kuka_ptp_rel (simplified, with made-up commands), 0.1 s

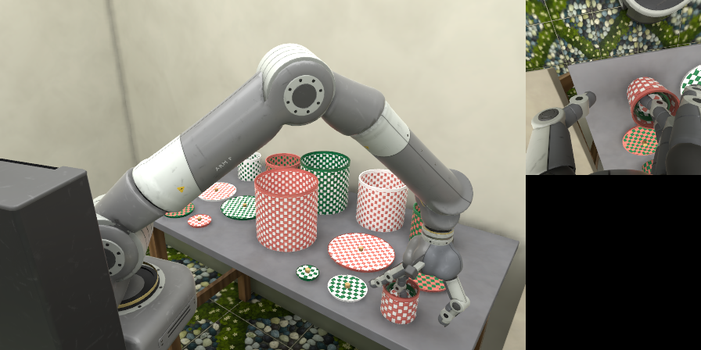R joints 63 46 11 88 -27 54 -122, 402 -518 81, -1 -2 -100, 50 87 -3, 77, tips 0 -43 176, 30 120 161, 0 58 179, -30 85 180. Torso joints 773. Base. Camera -372 -455 718, 84 35 -41, 37 -93 -3

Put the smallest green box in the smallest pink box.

PTP_REL {A1 -0.03, A2 0.27, A3 -0.04, A4 -0.07, A5 0.01, A6 -0.21, A7 0.09}
GRIP(62.1)
